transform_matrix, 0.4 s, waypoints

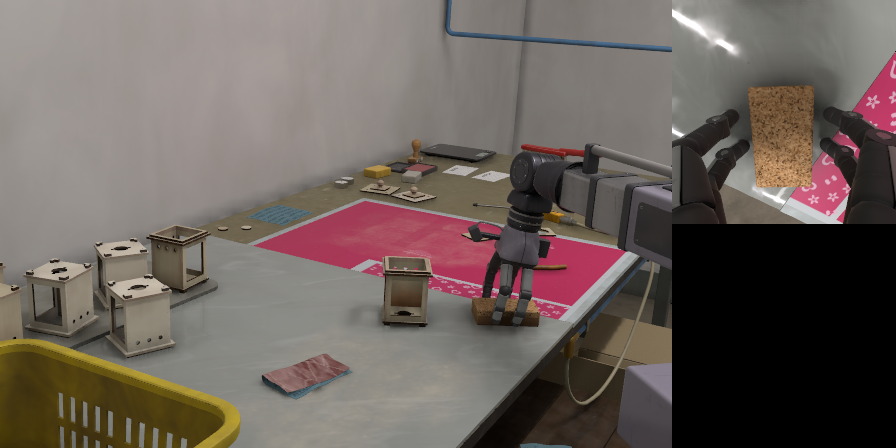R 649 145 25, 3 16 -99, 97 -23 0, 85, tips 18 -53 147, 18 48 147, -18 48 147, -18 -47 147. Camera -641 756 582, 93 -22 -29, -22 -97 3
matrix: 0.224 0.974 0.035 0.649 0.962 -0.226 0.156 0.145 0.160 -0.002 -0.987 0.025; gripper: 0.085; thumb: 0.018 -0.053 0.147; index: 0.018 0.048 0.147; middle: -0.018 0.048 0.147; ring: -0.018 -0.047 0.147

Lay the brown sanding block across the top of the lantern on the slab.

matrix: 0.226 0.974 0.020 0.647 0.970 -0.227 0.090 0.138 0.092 -0.001 -0.996 0.023; gripper: 0.084; thumb: 0.018 -0.050 0.147; index: 0.018 0.049 0.147; middle: -0.018 0.050 0.147; ring: -0.018 -0.050 0.147
